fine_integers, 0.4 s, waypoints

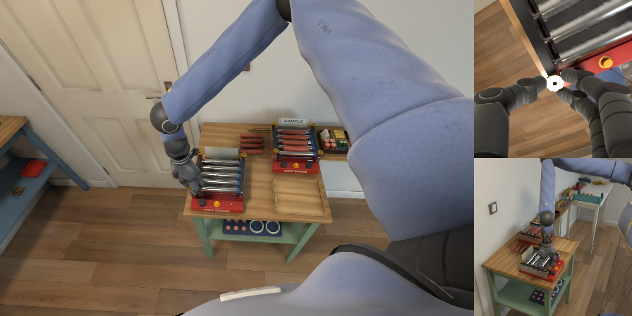R 625 -1 121, 0 -1 -100, -78 -63 0, 17, tips 0 -21 176, 15 20 178, -15 17 177. Base. Head -19 51. Camera 130 -29 871, 59 -20 -78, -33 -94 0
62459,-64,12127,28288,-13578,101,1660,0,-2067,17592,1517,2031,17784,-1517,1654,17663,0,0,0,-3334,8865

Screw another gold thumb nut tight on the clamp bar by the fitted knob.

62250,-71,12085,31379,-967,101,1346,0,-1849,17468,1517,1831,17685,-1517,1548,17646,0,0,-4,-3329,8864
